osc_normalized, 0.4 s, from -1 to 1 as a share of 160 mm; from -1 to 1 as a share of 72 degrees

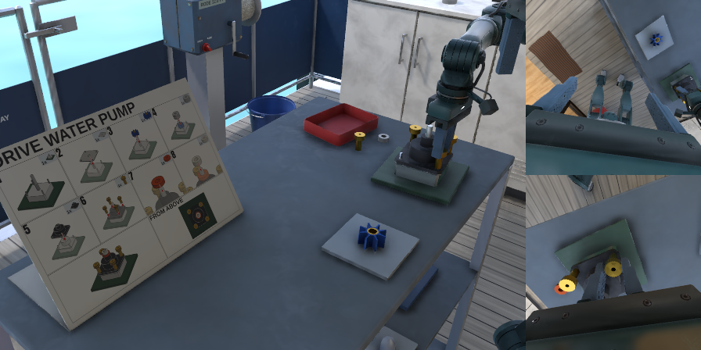R 385 -274 965, 0 0 -100, 75 66 0, 26. L 472 89 1267, 0 0 -100, 0 -100 0, 110. Base. Camera 860 672 1510, -8 -85 -53, -100 9 1

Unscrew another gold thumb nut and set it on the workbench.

[0.000, 0.004, 0.014, -0.003, 0.001, 0.690, 0.71, 0.000, 0.000, 0.000, 0.000, 0.000, 0.000, -1.00, 0.000, 0.000, 0.000]
